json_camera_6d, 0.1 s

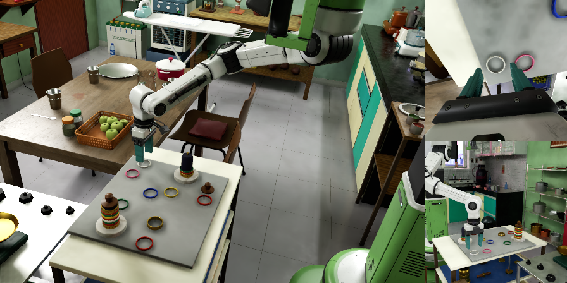R -251 45 1348, -8 85 51, -31 47 -83, 60. Base. Camera 817, 8 -85 -52
{"arm": {"position": [-0.251, 0.045, 1.348], "rotation": [0.947, 0.228, -0.225, -0.309, 0.468, -0.828], "gripper": 0.060}, "base": [0.000, 0.000, 0.000]}

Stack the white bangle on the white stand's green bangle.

{"arm": {"position": [-0.251, 0.053, 1.353], "rotation": [0.947, 0.228, -0.225, -0.310, 0.469, -0.827], "gripper": 0.060}, "base": [0.000, 0.000, 0.000]}
